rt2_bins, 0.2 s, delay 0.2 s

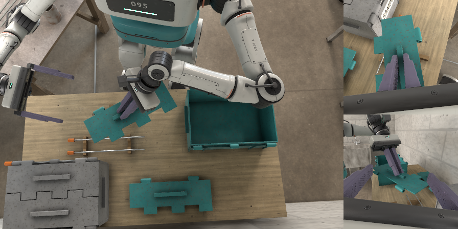R 433 -187 270, 2 100 -7, 99 -3 -16, 128. L 426 -14 199, 38 -43 -82, -76 -65 0, 13. Base. Camera 613 185 1074, -24 -4 -97, -20 98 0

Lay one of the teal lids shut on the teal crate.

0 128 128 128 128 128 128 0 144 157 130 127 128 176 254 128 128 128
